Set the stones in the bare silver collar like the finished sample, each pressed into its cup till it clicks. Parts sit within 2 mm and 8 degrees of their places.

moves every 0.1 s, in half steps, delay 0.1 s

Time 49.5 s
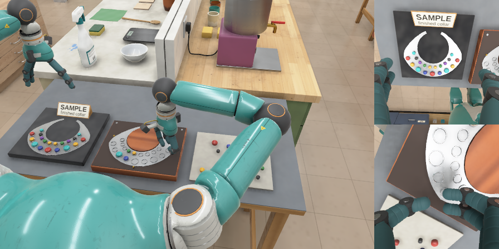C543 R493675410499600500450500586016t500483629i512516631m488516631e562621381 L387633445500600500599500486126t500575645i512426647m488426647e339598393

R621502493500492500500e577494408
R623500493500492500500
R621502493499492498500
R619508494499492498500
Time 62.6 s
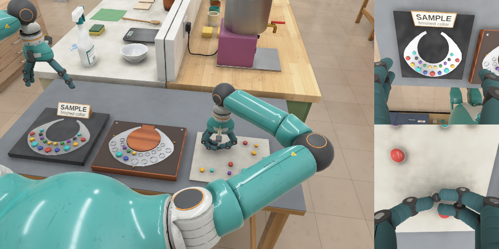C543 R528684421500600500401500512005t500487629i512511631m488508630e575625364 L387633445500600500599500486126t500575645i512426647m488426647e339598393

R409442502
R388460504
R378486505e435500578
R374500504e423500579
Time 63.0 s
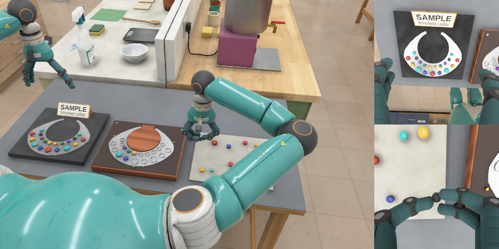C543 R507675422500600500401500512005t500487629i512511631m488508630e564624379 L387633445500600500599500486126t500575645i512426647m488426647e339597393

R374502504e414500576
R374502504e410500568
R374498504
R374500504
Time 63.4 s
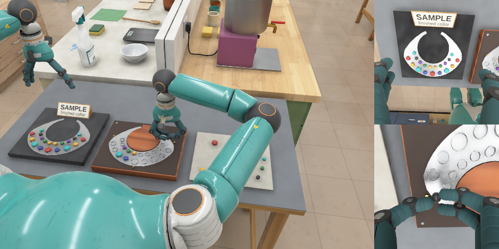C543 R479675423500600500401500512005t500487629i512511631m488508630e544624395 L387633445500600500599500486126t500575645i512426647m488426647e339597393

R378502503
R388510504
R405518503
R434518503
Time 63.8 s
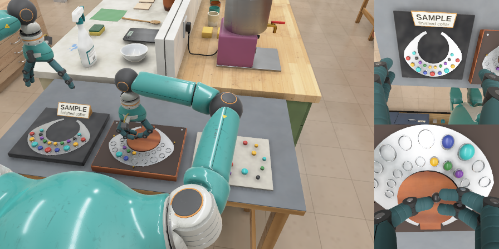C543 R453676423500600500401500512005t500487629i512511631m488508630e522626403 L387633445500600500599500486126t500575645i512426647m488426647e339597393

R461514501
R484510501
R496508499
R500506500
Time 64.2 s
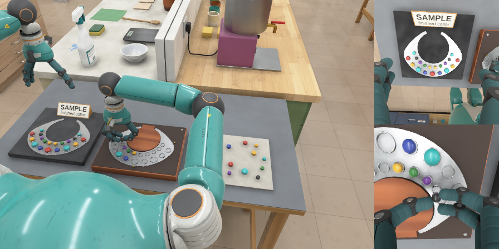C543 R445679424500600500401500512005t500487629i512511631m488508630e517627404 L387633445500600500599500486126t500575645i512426647m488426647e339597393

hold
hold
hold
R500508500
R500516500
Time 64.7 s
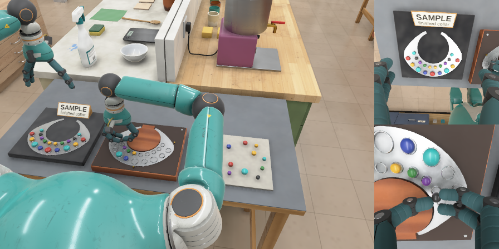C543 R445680424500600500401499512005t500487629i512511631m488508630e517628404 L387633445500600500599500486126t500575645i512426647m488426647e338597393

R500516500e498500501
R500512500
hold
hold
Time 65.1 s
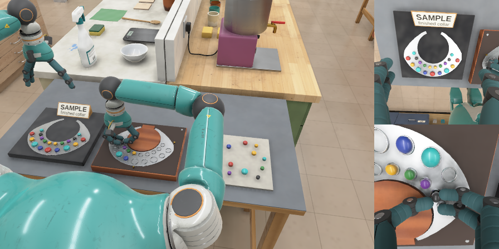C543 R445683424500600500401500512005t500487629i512511631m488508630e517628404 L387633445500600500599500486126t500575645i512426647m488426647e338597393

hold
Rt500501500i500499500
Rt500501500i500499500
Rt500498500i500502500m500502500
Rt500497500i500503500m500503500
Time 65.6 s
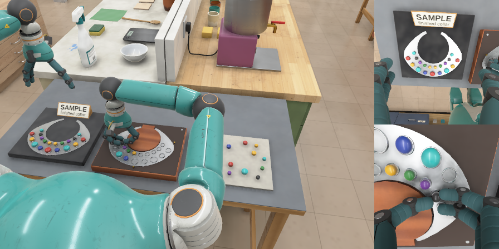C543 R445683424500600500401500512006t500487630i512512631m488508630e517628404 L387633445500600500599500486126t500575645i512426647m488426647e338597393

Rm500503500
Rm500503500
Rm500503501
Rm500503501
